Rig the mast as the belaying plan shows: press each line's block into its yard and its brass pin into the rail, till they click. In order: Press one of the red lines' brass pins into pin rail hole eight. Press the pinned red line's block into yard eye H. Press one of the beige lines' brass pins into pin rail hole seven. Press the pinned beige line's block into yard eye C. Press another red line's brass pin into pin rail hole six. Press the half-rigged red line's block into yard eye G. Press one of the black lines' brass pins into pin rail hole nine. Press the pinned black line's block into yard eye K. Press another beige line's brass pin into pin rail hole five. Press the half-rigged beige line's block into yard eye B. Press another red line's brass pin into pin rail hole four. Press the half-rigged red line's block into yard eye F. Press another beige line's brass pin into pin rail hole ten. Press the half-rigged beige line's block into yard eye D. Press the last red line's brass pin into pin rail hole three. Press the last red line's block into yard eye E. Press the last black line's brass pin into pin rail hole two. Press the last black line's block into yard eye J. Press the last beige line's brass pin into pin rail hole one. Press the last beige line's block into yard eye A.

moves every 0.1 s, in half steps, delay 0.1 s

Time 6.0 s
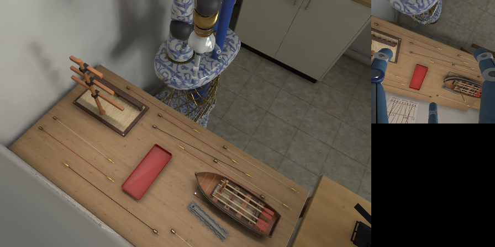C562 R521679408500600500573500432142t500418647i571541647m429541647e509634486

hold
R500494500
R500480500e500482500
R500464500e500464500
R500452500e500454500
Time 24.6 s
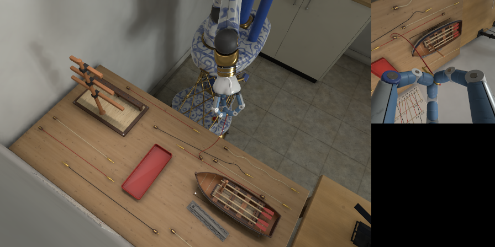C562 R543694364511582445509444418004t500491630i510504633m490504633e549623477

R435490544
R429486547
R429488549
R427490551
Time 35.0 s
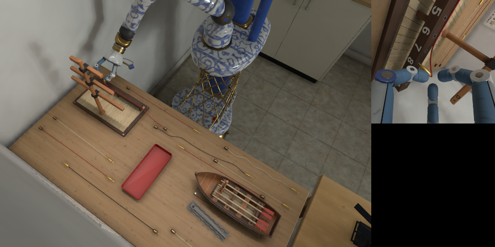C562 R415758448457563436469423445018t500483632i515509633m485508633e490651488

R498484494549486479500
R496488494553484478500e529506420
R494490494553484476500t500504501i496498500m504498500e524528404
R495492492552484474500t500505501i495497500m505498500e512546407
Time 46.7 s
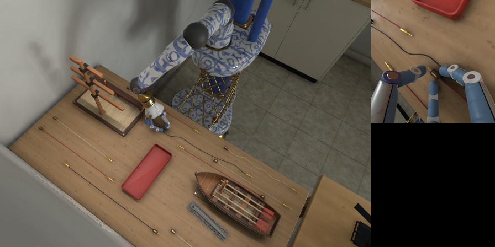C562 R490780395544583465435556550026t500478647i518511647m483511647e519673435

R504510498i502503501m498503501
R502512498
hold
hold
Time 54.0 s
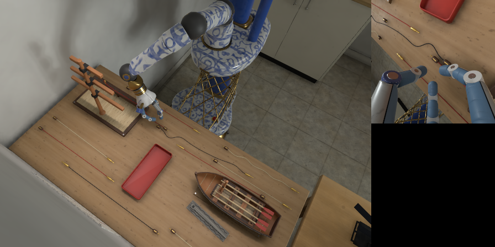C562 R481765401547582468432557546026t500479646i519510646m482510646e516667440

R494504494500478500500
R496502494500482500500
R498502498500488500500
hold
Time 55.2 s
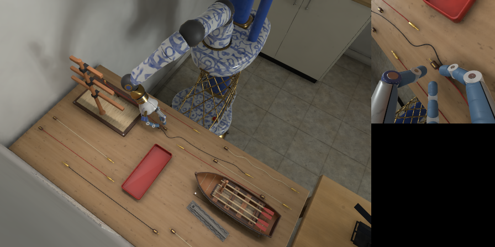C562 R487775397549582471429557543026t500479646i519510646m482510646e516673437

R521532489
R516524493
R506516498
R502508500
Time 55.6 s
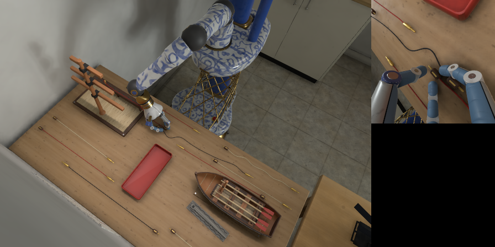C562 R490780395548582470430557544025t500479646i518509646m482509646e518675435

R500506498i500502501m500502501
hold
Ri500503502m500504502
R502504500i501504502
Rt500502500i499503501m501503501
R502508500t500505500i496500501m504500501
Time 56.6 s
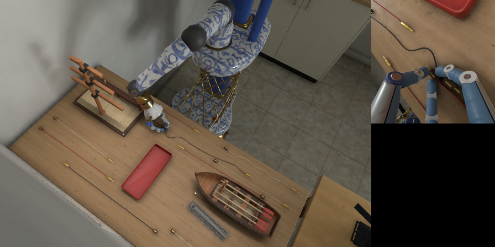C562 R490781395548583470430556544013t500485646i513504645m486504645e518676435

Rt500505500
Rt500505498i493499498m507500498
R502506500t500506497i491498497m509498497
Rt500504497i492498498m508499498
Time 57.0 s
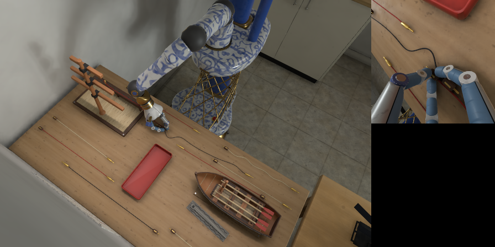C562 R490781395548582470430557544009t500489646i512504645m487504645e518676435

Rt500504497i492498497m508499497
R502502500t500505497i490498496m509498496
R502498500t500506497m510498496
R502490500t500507497i488497495m511497495
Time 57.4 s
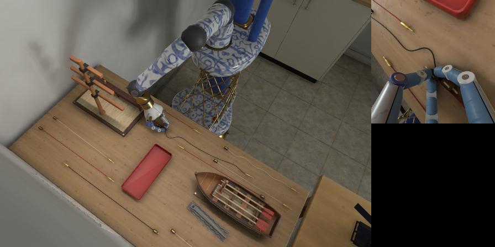C562 R490781395548582470430557544008t500489645i512503645m488504645e518676435

R500480500t500508496i487496494m512496494
R500468500i486496493m513495493
R500462500t500505497i485495492m514495492
R500466500i484495491m516494492
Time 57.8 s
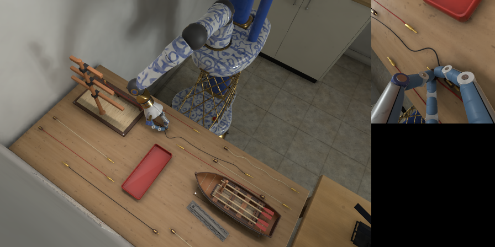C562 R490776395548582470430557544005t500494643i512503646m488504645e519672436

R500474500t500506497i483494490m517494491
R500486500
Rt500506497i481493489m518493489
Rm519493489
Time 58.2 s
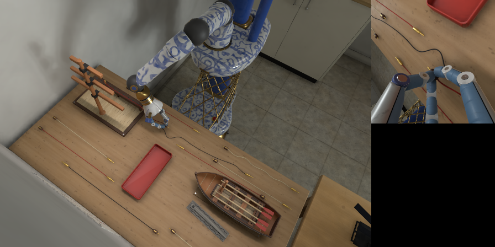C562 R490772395548583470430556544003t500496642i512503646m488503645e520669437

hold
hold
R500506500
R500512500
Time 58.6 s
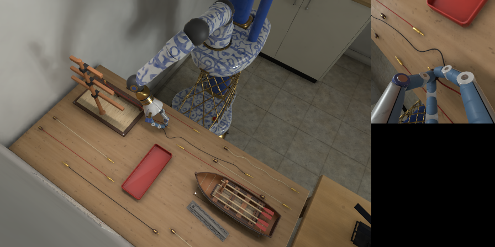C562 R490772395548583470430557544003t500496643i512503646m488503645e520670437

R500522500
R500528500
R498528500
R500524502e499518492
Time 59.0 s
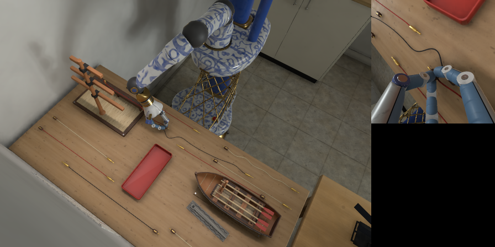C562 R490777395548582470430557544003t500496643i512503646m488503645e518673436

R500516500
R500508500
R500504500
Ri480494489
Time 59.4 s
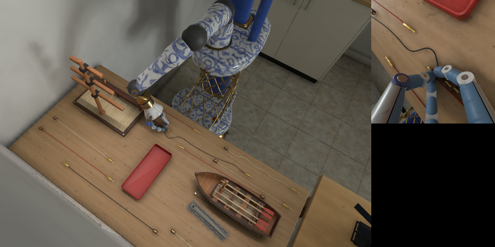C562 R490780395548582470430557544003t500496643i512503646m488503645e518675435

Ri480494488
hold
Rt500504498i485495492m515495492
Rt500501500i495498498m505498498
Rt500499500i501500500m499500500
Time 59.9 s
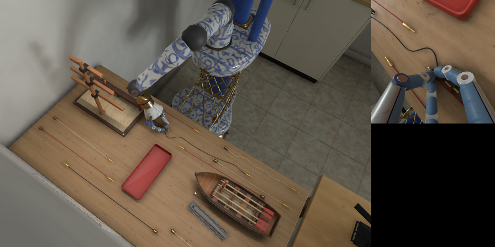C562 R490780395548583470430557544003t500496643i512503646m488503645e518675435

Rt500499500i501501500m499501500
Rt500498500i501501500m499501500
Rt500497500i501501499m499501499
Rt500492501i504504500m496504500
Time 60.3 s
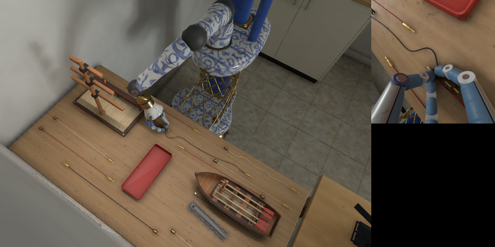C562 R490780395548582470430557544008t500494643i514504646m486504646e518675435

Rt500489502i505505500m495505500
Rt500490503i503505501m496505501
Rt500493502m499503500
Rm500502500
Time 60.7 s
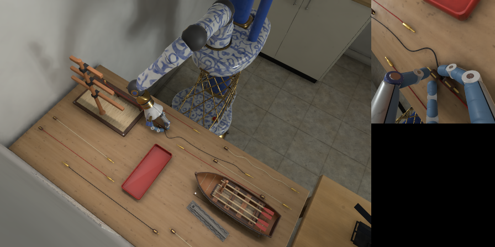C562 R490780395548582470430557544023t500482645i518509646m482509646e518675435

Rt500498501i500502500m500501501
hold
Ri501502500
hold
R498500500m499501500
R496494502
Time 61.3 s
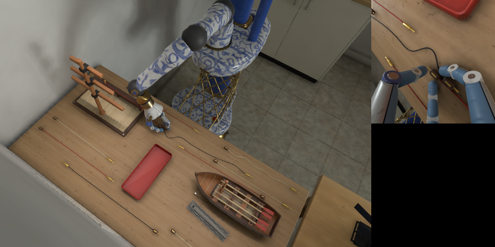C562 R490780395548583470430557544025t500479647i518510646m482510647e518675435

R492486507
R487474511
R481466513
R477460514
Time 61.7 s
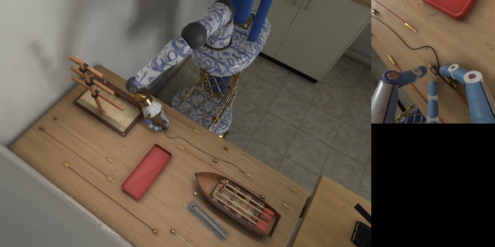C562 R487775397548583470430556544026t500479647i518511646m481510647e517672436

R475458516
R477460516
R479462513500500500500
R483472511
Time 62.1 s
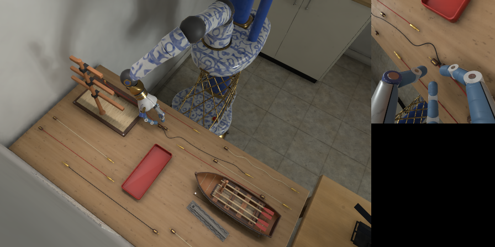C562 R482767400548583470430556544026t500479647i518511646m481511647e516668439

R488480507
R494490504
hold
hold
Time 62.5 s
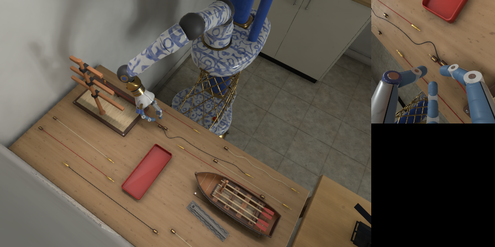C562 R481764401548583470430556544026t500479647i518511646m481511647e515667440

hold
R500500498500498500500
R500502498500494500500
R500504498500492500500
R500504496500492500500
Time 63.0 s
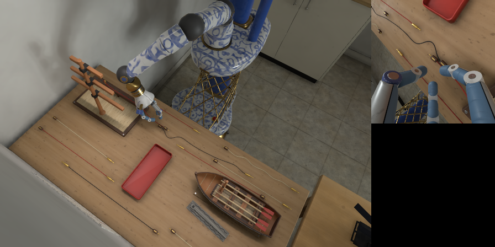C562 R481765401549583471429556542026t500479647i518511646m481511647e515668440

R500502496500492500500
R500502498500494500500
hold
hold
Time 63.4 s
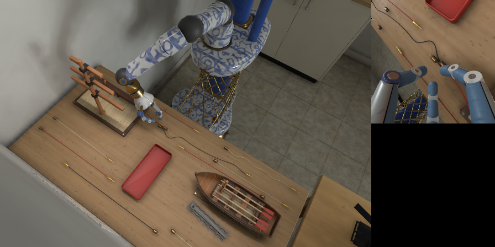C562 R481765400550583474427556539026t500479647i518511646m481511647e514669440

R500500500
hold
R502502500
R506510498500502500500
R514522495500506500500e511510489
R523538490500510500500
R531548484500512500500
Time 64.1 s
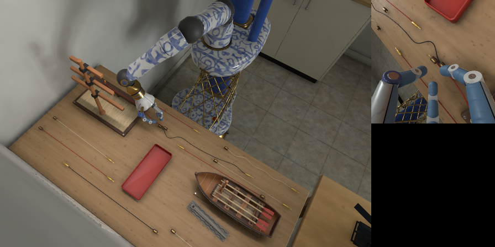C562 R482768400549583473428556540026t500479647i518511646m481511647e515670439

R531548484500512500500
R529542486500508500500
R521532489500504500500
R513524491
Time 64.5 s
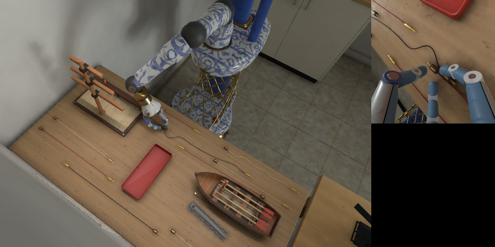C562 R489778396547582469431557546026t500479647i518511646m481511647e518674436

R506516496
R502510500i500500501
Rm500502501
Ri501503502
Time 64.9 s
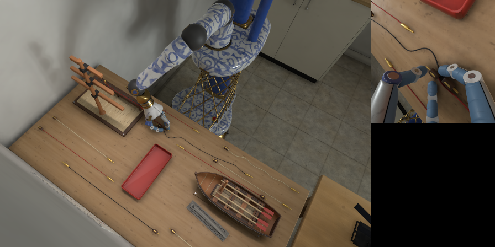C562 R490781396547583469431556546024t500479647i518508645m482508645e518675435

R504506498m500504502
Ri502505502
Rm499505502
Ri502506502m498506502
Rt500503500i499503502m501503502
R502510500t500505500i497500501m503501501
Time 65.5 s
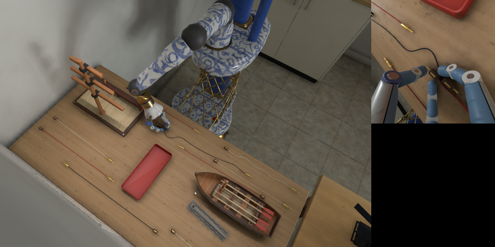C562 R490780395547583469431556546022t500480647i517508646m483508646e518675435

R502512500t500505500m504500501
Rt500505500i496500501m504500501
Rt500505500i497501501m503501501
Rt500505500i501504501m499504501
